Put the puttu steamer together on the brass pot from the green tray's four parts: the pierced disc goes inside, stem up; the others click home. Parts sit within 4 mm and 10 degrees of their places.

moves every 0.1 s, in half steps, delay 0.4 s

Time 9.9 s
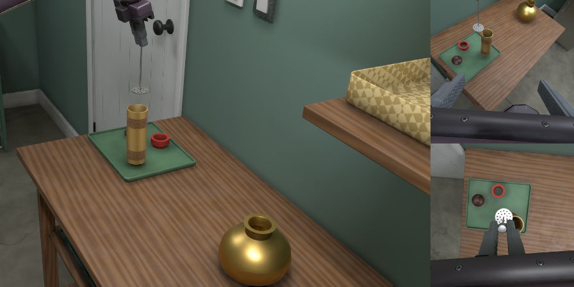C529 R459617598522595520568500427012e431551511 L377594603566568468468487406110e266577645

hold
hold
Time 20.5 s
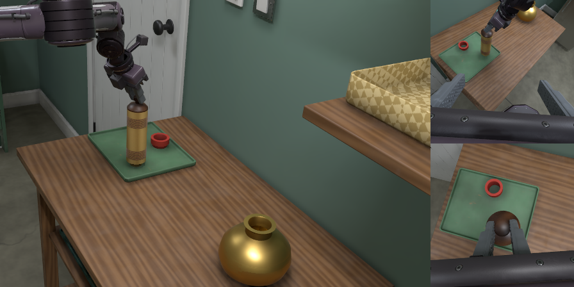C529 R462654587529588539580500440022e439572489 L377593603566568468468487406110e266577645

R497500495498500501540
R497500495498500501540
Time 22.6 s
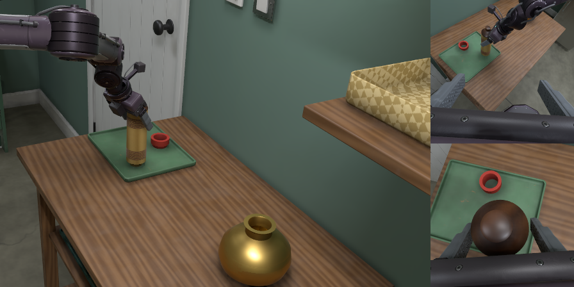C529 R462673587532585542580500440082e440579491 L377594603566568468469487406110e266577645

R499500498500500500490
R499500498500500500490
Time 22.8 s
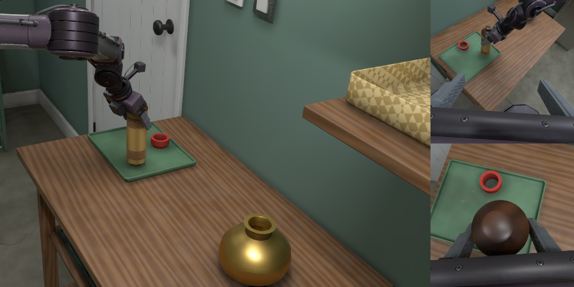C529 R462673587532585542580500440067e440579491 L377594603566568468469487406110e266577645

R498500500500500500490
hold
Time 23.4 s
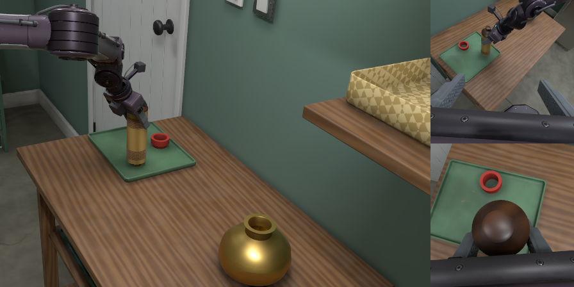C529 R462673587532585542580500440058e440579491 L377594603566568468469487406110e266577645

R498456500
R501442504
R503440511
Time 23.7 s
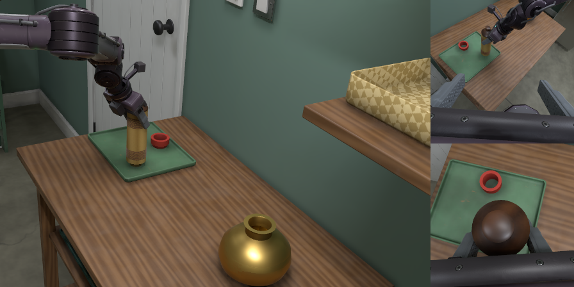C529 R462673587532585542580500440058e440579491 L377594603566568468469487406110e266577645

R509446523
R513456530
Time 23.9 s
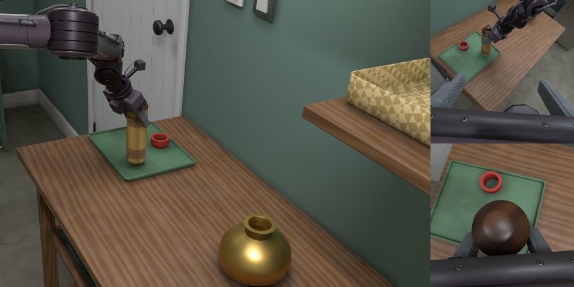C529 R462670587532585542580500440058e440579490 L378594603566568468469487406110e266577645

R509474521
hold
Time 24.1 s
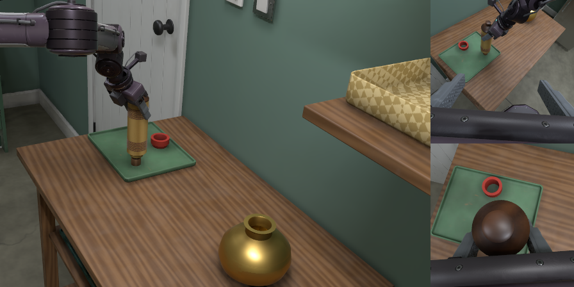C529 R463662588531585542580500440058e439576489 L377594603566568468468487406110e266577645

hold
R497496497
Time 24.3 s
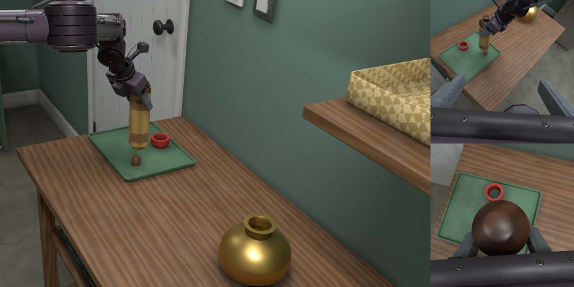C529 R464658592532585542580500440058e439574492 L377593603566568468469487406110e266577645

hold
hold
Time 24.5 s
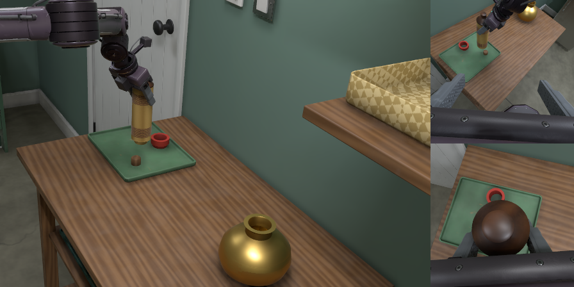C529 R465657593531585542580500440058e439574492 L378594604566568468469487406110e266577645

hold
R496498499
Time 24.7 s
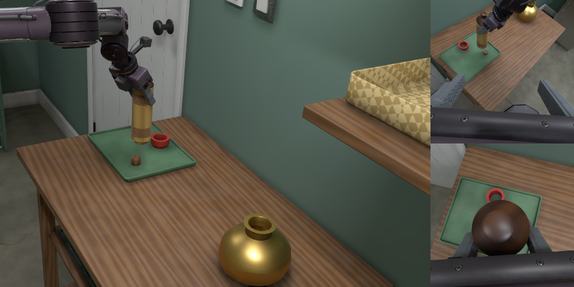C529 R465657593532585542580500440058e439574492 L377594603566568468469487406110e266577645

R496498499
hold
hold
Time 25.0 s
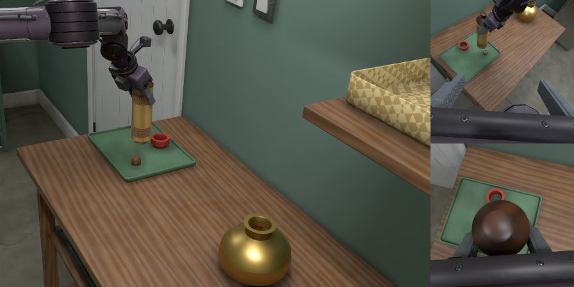C529 R465656593532585542580500440058e439574492 L377594603566568468469487406110e266577645

R511502523
R522508551e500498564
R530510570e496498580
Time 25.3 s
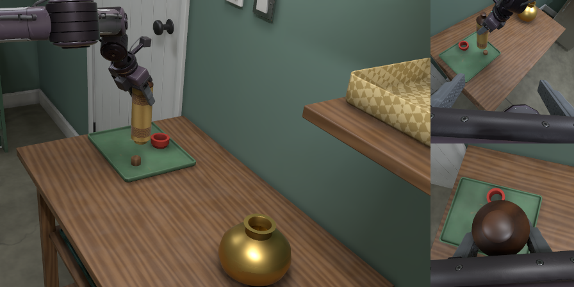C529 R465657593532585542580500440058e439574492 L377594603566568468469487406110e266577645

R534510575
R532512574
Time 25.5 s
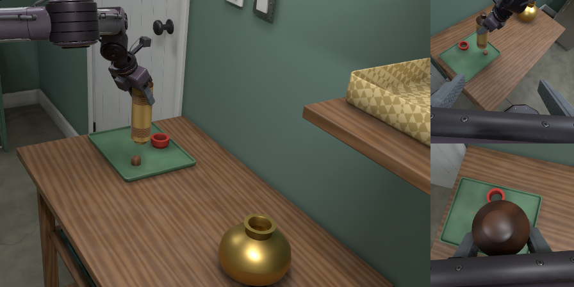C529 R466657595532585542580500440058e439574495 L377593603566568468469487406110e266577645

R530512568
R522514549
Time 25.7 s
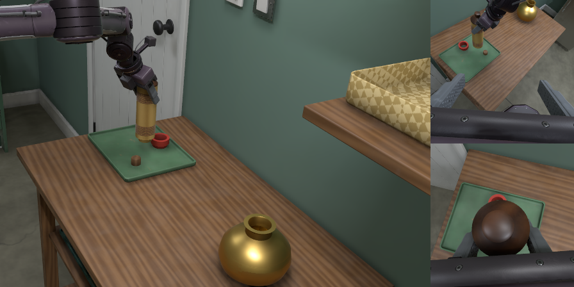C529 R468658600531585542580500440058e439573499 L378593603566568468469487406110e266577645

R511516528
R504518509
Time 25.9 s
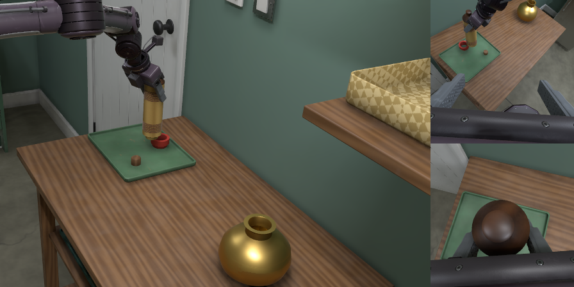C529 R473660609531585542580500440058e439574508 L378594604566568468469487406110e266577645

R500522500
R500520498
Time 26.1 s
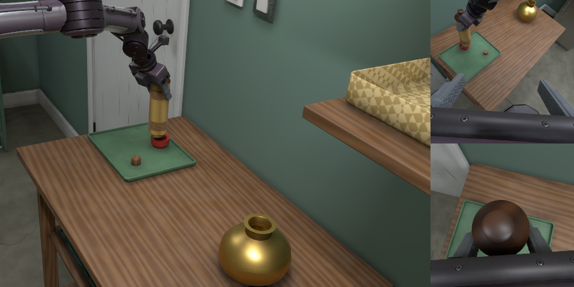C529 R476662616531585542580500440058e437576517 L377594603566568468469487406110e266577645

R499516498
R497514497
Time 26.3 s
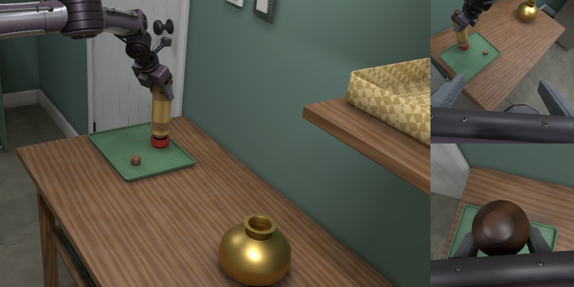C529 R477665619532585542580500440058e436579522 L377594603566568468469487406110e266577645

R497512497
hold
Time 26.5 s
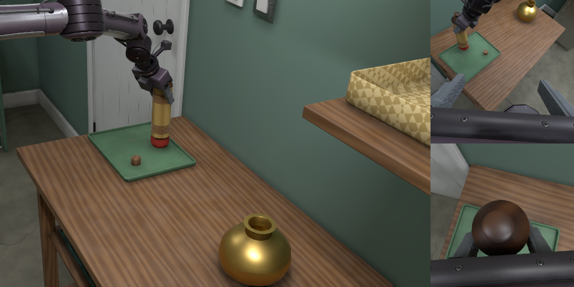C529 R477667619532585542580500440058e436580522 L377594603566568468469487406110e266577645

R499510498
hold
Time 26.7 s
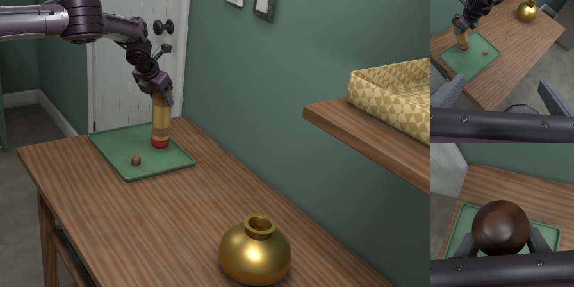C529 R477669619532585542580500440058e436581522 L377594603566568468469487406110e266577645

hold
R499484496
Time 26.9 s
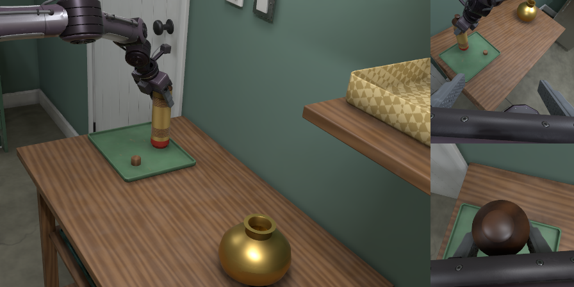C529 R477669619532585542580500439058e436581522 L377593603566568468468487406110e266577645

R503458488500502500500
R517438467502508500500
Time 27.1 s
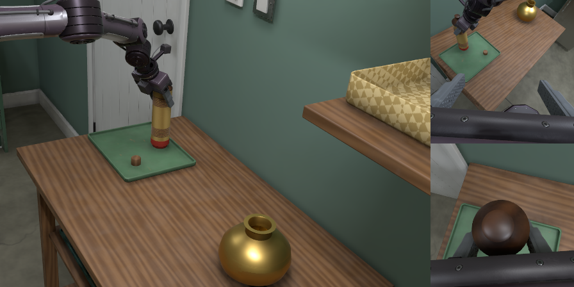C529 R477669619532585542580500439058e436581523 L377593603566568468468487406110e266577645

R526440439500512500500
R537450419500514500500e511474443
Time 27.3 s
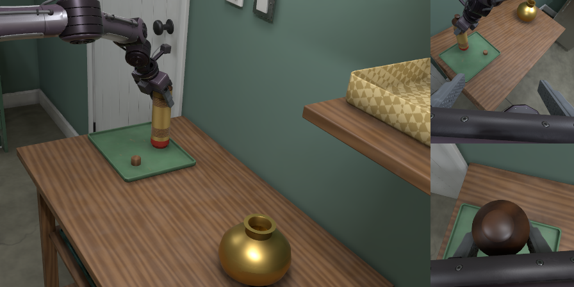C529 R477668619532585542580500440058e436581522 L377594603566568468469487406110e266577645

R544462410500516500500e509480440
R547470407500520500500e506488436
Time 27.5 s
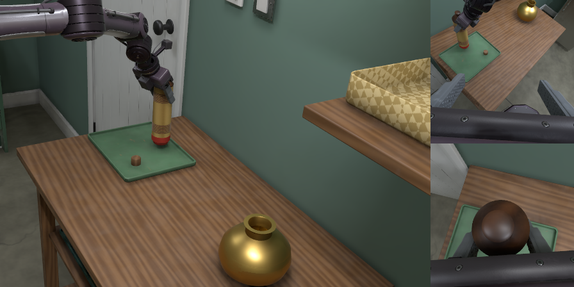C529 R479662616533585541578500437058e437578518 L378594604566568468469487406110e266577645

R547474405500522500500e503490439
R547472405500522500500
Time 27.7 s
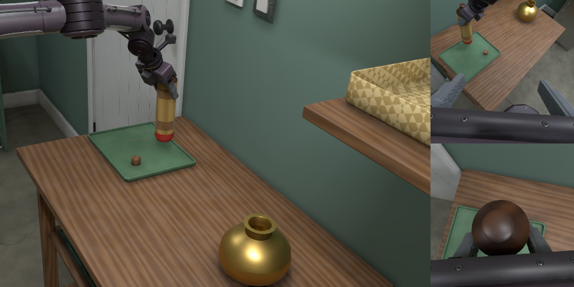C529 R483657607535585539575500433058e438574511 L377593603566568468468487406110e266577645

R545470404500522500500
R545470404500522500500
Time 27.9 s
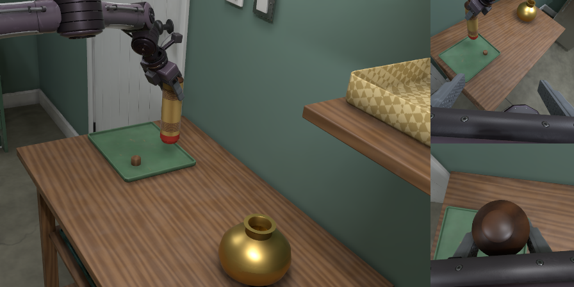C529 R488653597538585537569500428058e439573503 L377593603566568468468487406110e266577645

R547470407500524500500
R547470407500524500500
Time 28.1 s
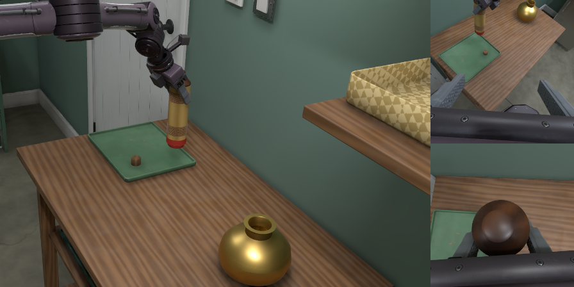C529 R494651586541585533563500422058e439572495 L378594603566568468469487406110e266577645

R545472404500524498500
R545470404499524498500
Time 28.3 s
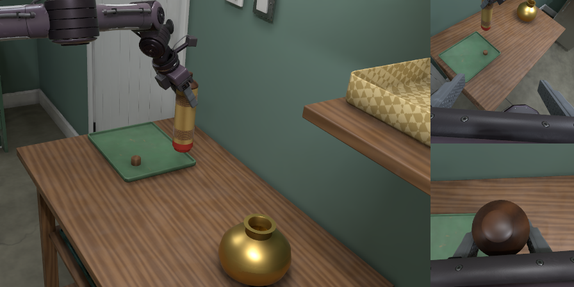C529 R498648578543585531558500418058e439572491 L378594603566568468468487406110e266577645

R545468406498524500500e491496471
R545470406500522500500e490494473
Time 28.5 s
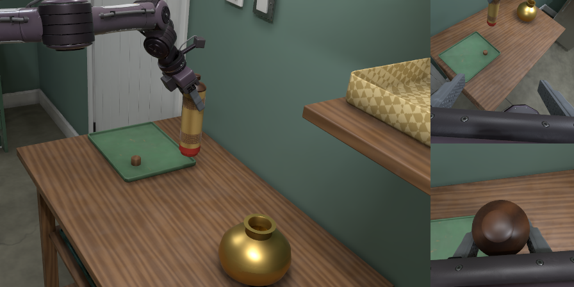C529 R505645565546585526548501412058e438572482 L378594603566568468468487406110e266577645

R543470406500522500500
R543470406500522500500
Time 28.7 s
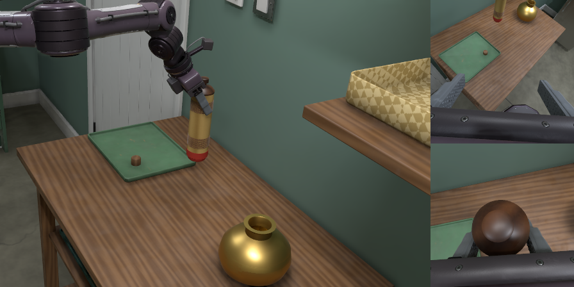C529 R510642554549585521540500408058e436573477 L378594603566568468469487406110e266577645

R545470406500520498500
R543470406500518498500
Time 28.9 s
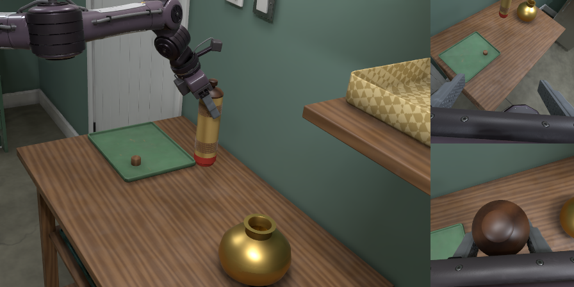C529 R514639546550585518534500406058e436573475 L378593603566568468468487406110e266577645

R542470410500516500500
R536474423500512500500
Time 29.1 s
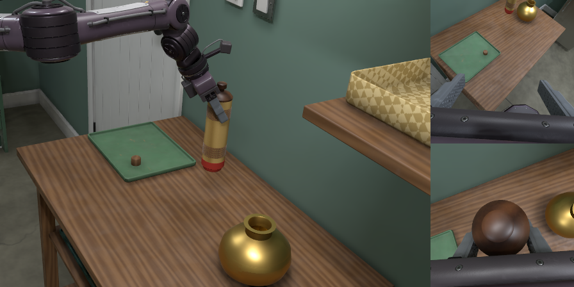C529 R520636533551585513524500403058e434573470 L378594603566568468469487406110e266577645

R526478441498510500500
R513486466
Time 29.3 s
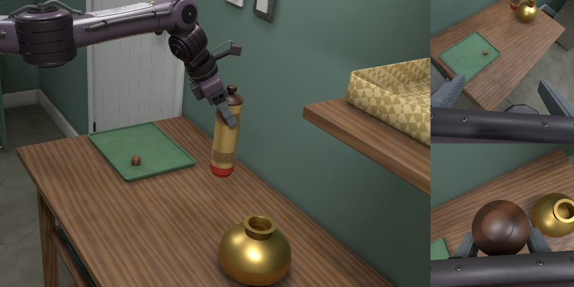C529 R524634525552585510518500402058e434574468 L378594603566568468469487406110e266577645

hold
hold
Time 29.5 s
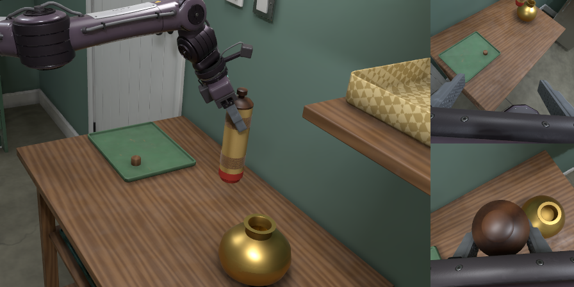C529 R529631515552585507513501401058e433574467 L378593603566568468469487406110e266577645

hold
hold
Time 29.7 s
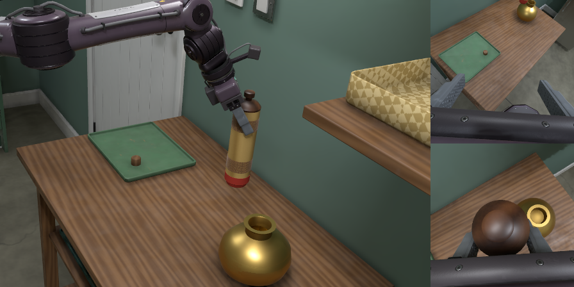C529 R532629509552585505510500400058e433574467 L378594603566568468469487406110e266577645

hold
R494496499
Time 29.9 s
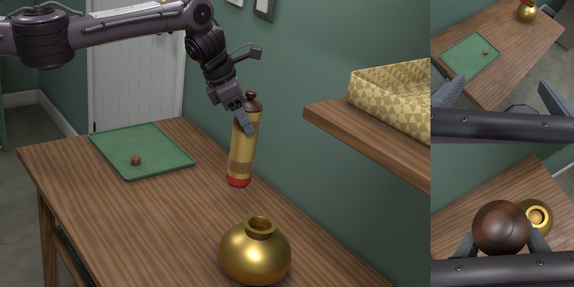C529 R532629509552585505510500400058e433574467 L378594603566568468469487406110e266577645

hold
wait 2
R508500477
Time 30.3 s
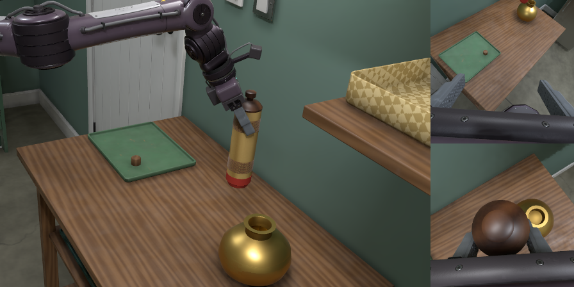C529 R532629509552585505510500400058e433574466 L378594603566568468469487406110e266577645

R521506452
R528512431
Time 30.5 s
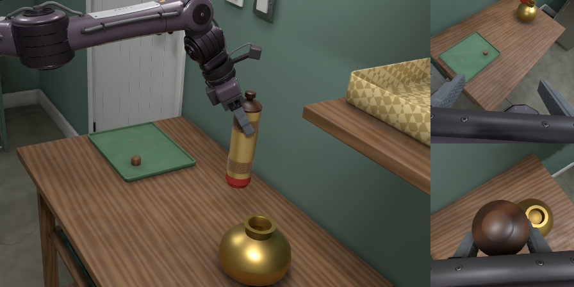C529 R532629509552585505510500400058e433574466 L378594603566568468469487406110e266577645

R532514424
R533512426500500498500
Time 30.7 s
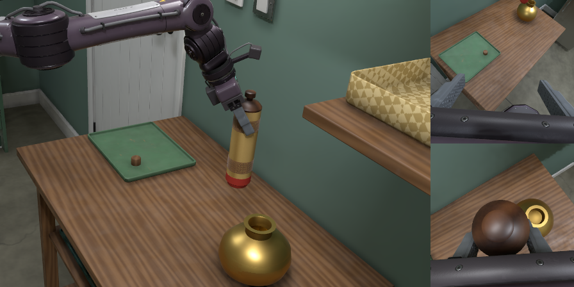C529 R533629507552585505510500400058e433574466 L378594603566568468469487406110e266577645

R530512431
R521514450
